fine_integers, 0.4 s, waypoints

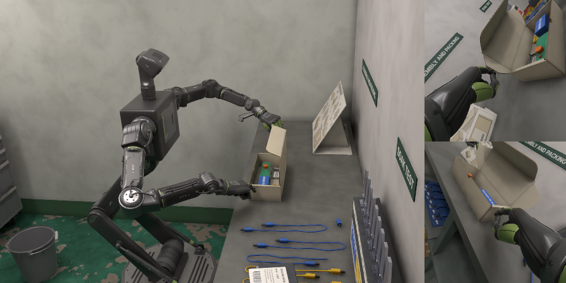R 468 -217 37, 24 25 -94, 70 62 35, 0, tips 33 78 94, 29 110 121, 5 40 64, -10 38 58, -22 37 55. L 567 260 120, 50 -13 -85, -52 75 -42, 0, tips 33 -78 95, 27 -108 122, 5 -40 64, -10 -37 59, -22 -37 55. Base. Camera 752 -1746 992, -23 89 -40, 97 22 -7
46847,-21732,3733,12200,27152,4981,0,3288,7782,9416,2854,10961,12134,513,4034,6357,-954,3800,5823,-2197,3745,5453,56695,25989,12046,-8889,25043,-4217,0,3298,-7822,9461,2745,-10768,12217,518,-4004,6401,-959,-3724,5869,-2211,-3711,5454,0,0,0

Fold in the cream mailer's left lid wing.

46877,-21817,3688,12207,27157,4990,0,3295,7795,9482,2869,11016,12088,510,4036,6347,-961,3804,5815,-2155,3752,5482,55401,22165,12466,-7819,25529,-4517,0,3304,-7853,9464,2943,-11065,12119,521,-3972,6418,-961,-3728,5862,-2201,-3713,5445,-1,-6,-2
